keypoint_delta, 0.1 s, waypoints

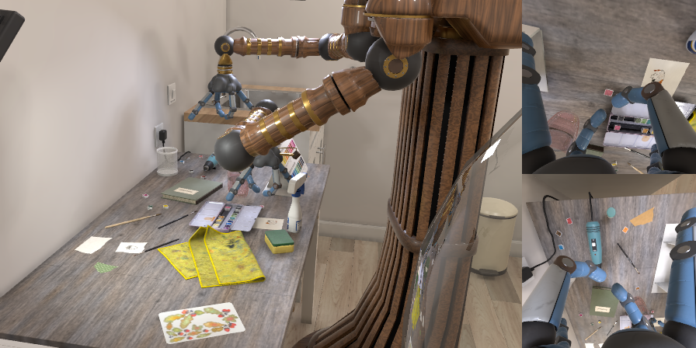R -131 535 2234, 0 100 0, 51 0 -86, 21, tips 0 -20 163, 144 0 160, 0 20 163, -146 0 157. L 21 693 1806, -3 100 -2, 70 0 -71, 21, tips 0 20 163, 146 0 157, 0 -20 163, -146 0 157. Base. Camera 749, 1 33 95, 100 -3 0

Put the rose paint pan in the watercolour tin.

R500500500502500496498500504t500500499i504500496m500500500r499500500 L499527500504499497498499503t500502499i499500501m500498499r501500501 B500500500
